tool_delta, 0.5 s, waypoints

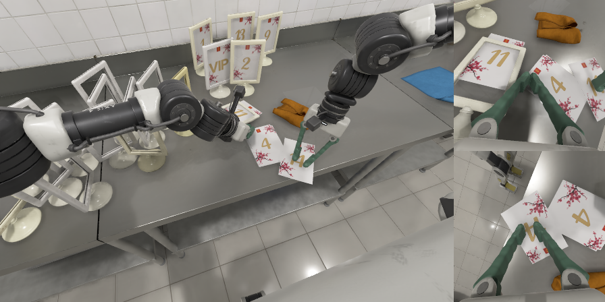R 230 498 330, -20 95 -23, -78 -1 63, 20. L 74 495 445, 47 71 52, 74 0 -67, 0. Camera 516, 0 81 59, 100 0 0

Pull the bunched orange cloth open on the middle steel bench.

R463452492488500538500 L496499503500499500501
